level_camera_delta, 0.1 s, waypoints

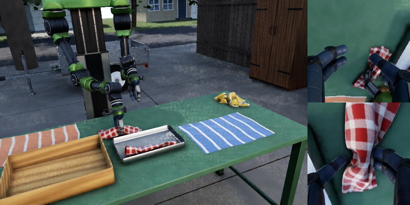R -223 637 1149, -3 100 8, -38 -9 92, 45, tips 0 -31 146, 12 30 147, -12 30 146. L -134 521 1323, 5 99 -13, 50 -14 -85, 40, tips 0 29 146, 12 -28 147, -12 -28 146. Base. Camera 673, -2 39 92, 100 5 0

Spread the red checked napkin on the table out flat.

R500480500495500499499t500500500i500500500m500500500 L500499500500501500499t500500500i500500500m500499500 B500500500
